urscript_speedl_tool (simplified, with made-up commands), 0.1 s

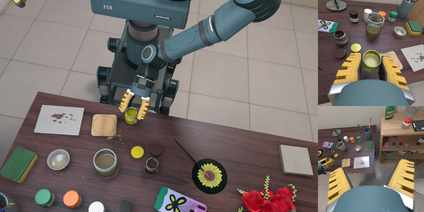R -390 497 591, 1 62 -78, -100 0 -1, 87. L -16 751 423, -32 58 -75, -92 1 40, 37. Camera 1596, 8 85 52, 100 -9 0

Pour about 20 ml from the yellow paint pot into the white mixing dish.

right: speedl(in_tool([0.000, 0.001, 0.000, 0.00, 0.00, 0.00]), a=5)
right: rq_move(1)
left: speedl(in_tool([0.078, 0.078, 0.109, -0.55, 0.01, 0.40]), a=5)
left: rq_move(175)
